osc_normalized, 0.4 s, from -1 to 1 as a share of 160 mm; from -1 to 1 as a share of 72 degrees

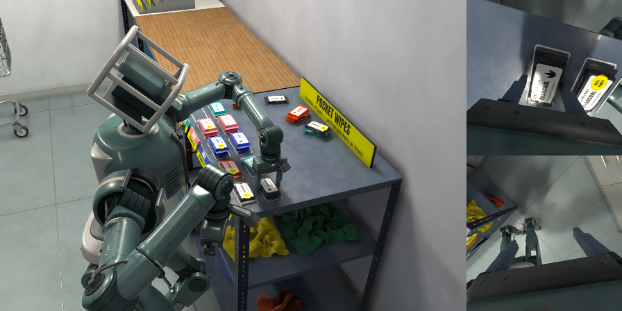R 278 -333 249, -1 0 -100, -9 -100 0, 110. L 412 205 16, -1 0 -100, -92 -39 1, 66. Base. Camera 355 -1083 1065, -4 81 -58, 100 6 1

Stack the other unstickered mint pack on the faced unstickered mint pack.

[0.000, 0.000, 0.000, 0.000, 0.000, 0.000, -1.00, -0.035, 0.077, 0.180, 0.000, -0.007, 0.021, -0.33, 0.000, 0.000, 0.000]
